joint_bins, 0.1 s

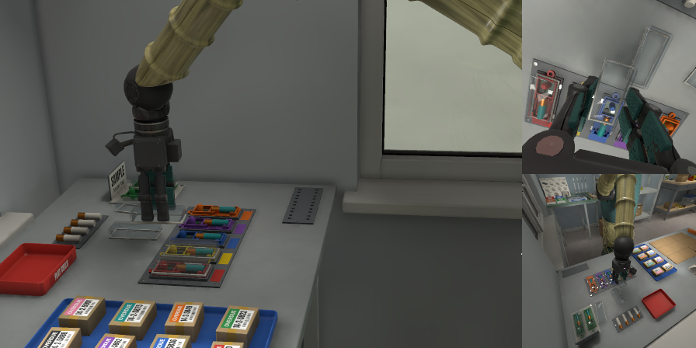R joints 125 -1 -14 82 17 -45 147, 865 -325 85, 1 0 -100, 24 -97 0, 42. Torso joints 509. Base. Camera 188 883 655, 34 -87 -35, -94 -35 -4

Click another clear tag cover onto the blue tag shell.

132 130 127 139 126 135 130 67 127 128 128 128
